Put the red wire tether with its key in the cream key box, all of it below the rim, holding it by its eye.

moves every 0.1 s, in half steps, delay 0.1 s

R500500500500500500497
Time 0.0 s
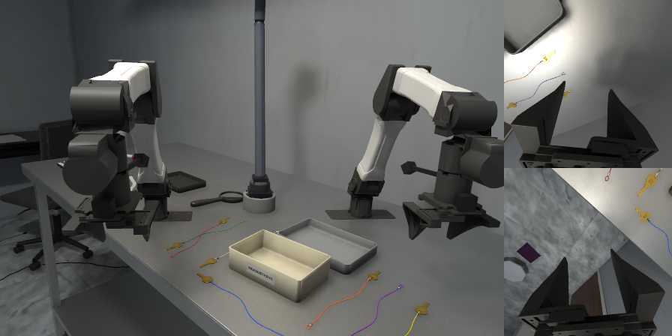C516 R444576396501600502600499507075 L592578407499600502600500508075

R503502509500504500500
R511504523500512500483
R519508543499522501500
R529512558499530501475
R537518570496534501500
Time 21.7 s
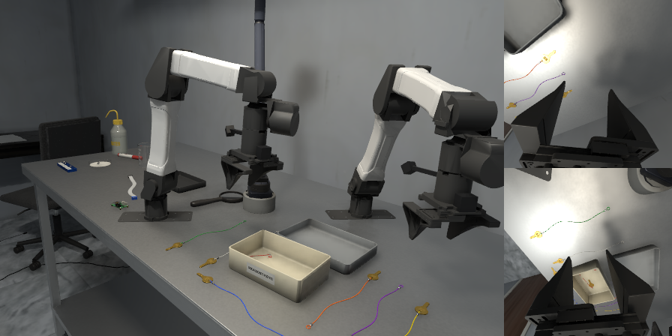C516 R499569457500600500581500558060 L592578407499600502600500508075

hold
hold
hold
hold
hold
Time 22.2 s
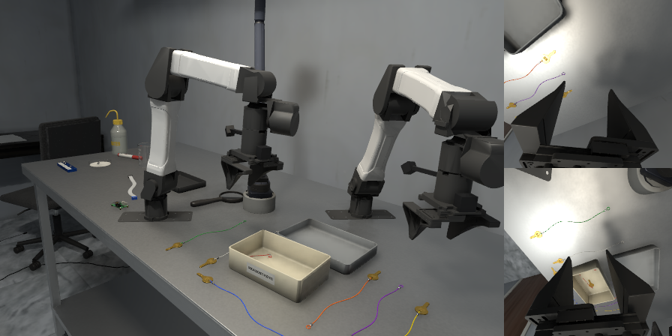C516 R499569457500600500581500558060 L592578407499600502600500508075

done
